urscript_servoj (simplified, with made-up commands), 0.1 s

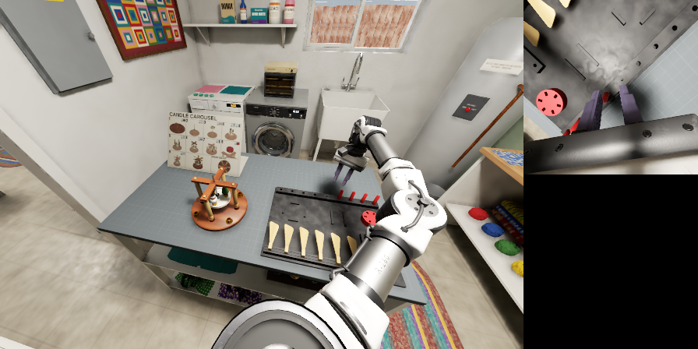R joints 45 93 -87 52 -78 106 -138, 828 -183 952, -24 16 -96, 54 84 1, 27. Torso joints 642. Base. Camera 252 18 1441, 73 16 -66, 21 -98 0
servoj([0.7796, 1.6188, -1.5223, 0.9001, -1.3631, 1.8578, -2.4162])
rq_move(193)
set_torso([0.642])
set_base([0.000, 0.000, 0.0000])

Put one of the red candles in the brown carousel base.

servoj([0.7373, 1.6067, -1.5503, 0.7642, -1.4000, 1.8570, -2.5609])
